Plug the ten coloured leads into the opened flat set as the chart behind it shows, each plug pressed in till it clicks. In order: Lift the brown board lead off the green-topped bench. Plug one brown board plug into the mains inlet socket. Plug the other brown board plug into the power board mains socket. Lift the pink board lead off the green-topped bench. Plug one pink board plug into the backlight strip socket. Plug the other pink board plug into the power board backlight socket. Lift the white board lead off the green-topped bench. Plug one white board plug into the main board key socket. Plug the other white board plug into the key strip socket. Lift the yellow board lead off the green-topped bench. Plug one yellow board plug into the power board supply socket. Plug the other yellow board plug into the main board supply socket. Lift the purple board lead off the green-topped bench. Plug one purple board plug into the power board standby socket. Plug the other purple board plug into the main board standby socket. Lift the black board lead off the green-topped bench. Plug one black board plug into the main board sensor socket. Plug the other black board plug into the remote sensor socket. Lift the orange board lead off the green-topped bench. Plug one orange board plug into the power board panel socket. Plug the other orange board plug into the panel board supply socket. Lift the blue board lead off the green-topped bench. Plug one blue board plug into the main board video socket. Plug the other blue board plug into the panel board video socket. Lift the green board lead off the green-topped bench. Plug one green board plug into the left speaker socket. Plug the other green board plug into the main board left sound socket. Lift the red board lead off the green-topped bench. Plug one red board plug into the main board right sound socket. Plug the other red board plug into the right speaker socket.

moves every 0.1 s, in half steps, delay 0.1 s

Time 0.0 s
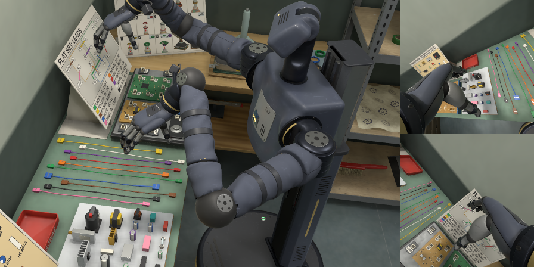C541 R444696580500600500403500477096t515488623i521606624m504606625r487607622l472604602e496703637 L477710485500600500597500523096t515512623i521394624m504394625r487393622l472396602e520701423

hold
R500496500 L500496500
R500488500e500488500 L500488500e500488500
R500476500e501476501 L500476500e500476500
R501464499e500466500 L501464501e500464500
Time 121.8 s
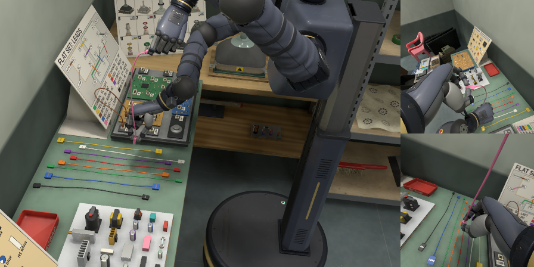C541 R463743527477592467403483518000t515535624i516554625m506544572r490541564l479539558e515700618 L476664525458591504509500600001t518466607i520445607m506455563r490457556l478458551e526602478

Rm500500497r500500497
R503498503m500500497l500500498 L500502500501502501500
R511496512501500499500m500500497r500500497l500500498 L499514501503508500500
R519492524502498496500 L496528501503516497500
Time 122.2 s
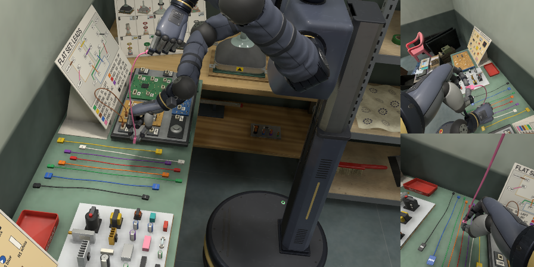C541 R464743528478592468403483518000t515536624i516554625m506544569r490540561l479539555e515700619 L476665525458591505511500599001t518467607i520445607m506455563r490457556l478458551e526603477

R533488540502498493500m500500497r500501497l500501498 L493550504504528496500
R545484556500498492500e499494562 L490568504509538495500
R557480567501496489500m500500497r500501498l500501498e503490575 L488582505510546493500t501493496i500505497
R561478574502496487500e508492578 L486590505510550493500
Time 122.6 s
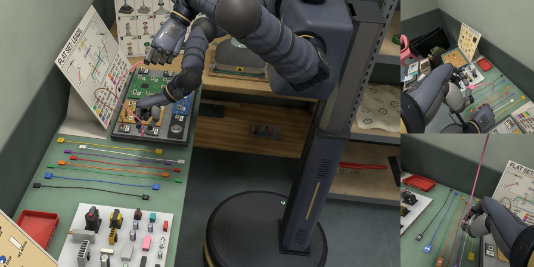C541 R472740538483593468402488516000t515536624i516554625m506544566r490541558l479540553e516699632 L474677527464591518533494594001t518467607i520445607m506455563r490457556l478458551e523611468

R554484575502496487500m500501498r500501498l500501499e514492576 L486594505510552493500
R541494573503496489500e517492573 L486594505510552493500
R519510572502498490500e522494569 L484594506512552495500e496586442
R496528568502498493500e526498565 L484596506513552494500e500594446
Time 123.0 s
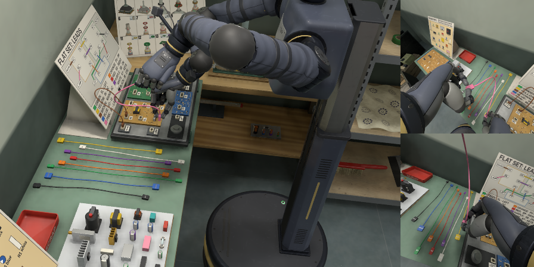C541 R483738554491595469401495514000t515536624i516554625m506545563r490542556l478541551e520698648 L472697529480591536566485574002t519467607i519444607m506455563r490457556l478458551e522627457

R475544562e527500557 L483596505513552494500e504596451
R461558559500500497500e527504545 L481596506512552495500e505582463
R459572547e523514528 L483596508512552495500e500574476
R466578531e519520512 L483592508510550493500e496566487
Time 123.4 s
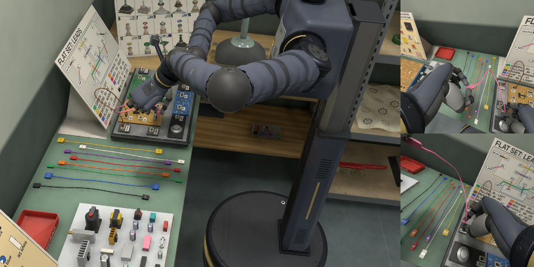C541 R477748567494595469401498513000t515536624i516554625m506545563r490542556l478541551e525699658 L469718531501588548588476542002t519467607i519444607m506455563r490457556l478458551e522645449

R482568516e516522499 L484574503509540495500
R494550505e512520495 L489552502507528499500
R500528500e506514495 L494530503504516499500
R501512501e503506497 L497516503501508499500e497516500
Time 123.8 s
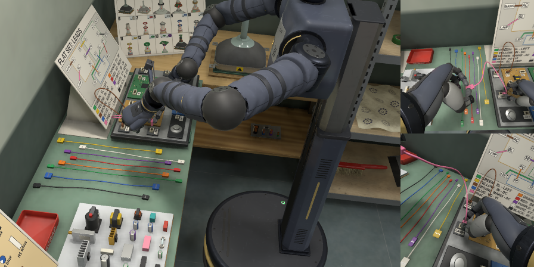C541 R473762570495595469401499513000t515536624i516554625m506545563r490542556l478541551e528703657 L467733532518585550595471515002t519467607i519444607m506455563r490457556l478458551e520651449

R501504501 L499506501500504500500
hold
hold
hold
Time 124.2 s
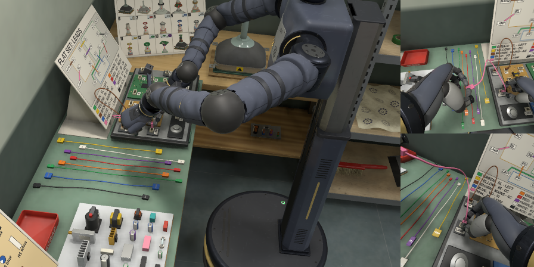C541 R473763570494595469401498513000t515536624i516554625m506545563r490542556l478541551e528704657 L467734532519584550595471513002t519467607i519444607m506455563r490457556l478458551e520653449

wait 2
R500506500494502505500 Lt500493496i501504498
R500512503488504508500
R501512504
R501508501496502501500
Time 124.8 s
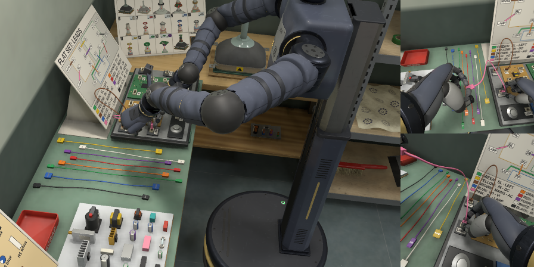C541 R473764570491593465401496515000t515536624i516554625m506545563r490542556l478541551e530706658 L467734532519584550595471513001t519466607i519444608m506455563r490457556l478458551e520653449

R500508500
R500508500
R501508499
hold
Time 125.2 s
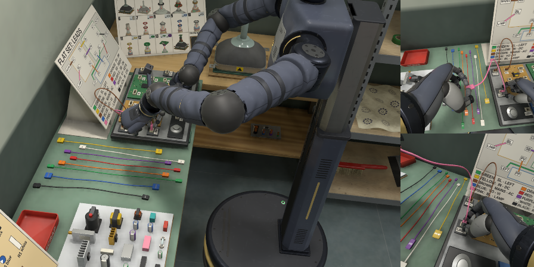C541 R473766570490593464401496516000t515536624i516554625m506545563r490542556l478541551e531707658 L467734532519584550595471513001t519466607i520444608m506455563r490457556l478458551e520653449

R500506500
hold
hold
R501508501t502511496i502488495r499501500
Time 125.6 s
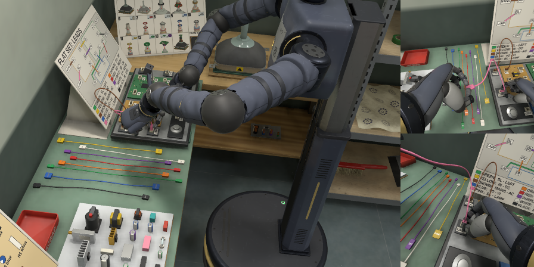C541 R473766570490593463401496516000t515536624i516554625m506545563r490542556l478541551e531707658 L467734532519584550595471513001t519466607i520444608m506455563r490457556l478458551e520653449

R501512501t502518493i503482492
R501518501i503481492
R503520500t502518493i502481491l500501500
R501520499
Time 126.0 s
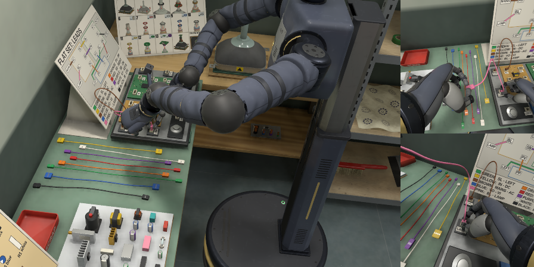C541 R473767571490592463401495516000t517536623i521553625m506545563r490543556l478541551e532708658 L467734532519584550595471513001t519466607i520444608m506455563r490457556l478458551e520653449

R501522499
R501512501
R503504500
hold
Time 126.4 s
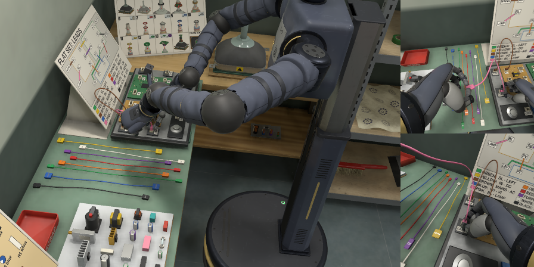C541 R473768570490592463401495516000t516536623i516553625m506545563r489543556l478542551e532708658 L467734532519584550595471513001t519466607i520444608m506455563r490457556l478458551e520653449

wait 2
Rt502514495i503486494
Rt501505499i501495499
Rt500499500i500501500
Rt500498500i499502500
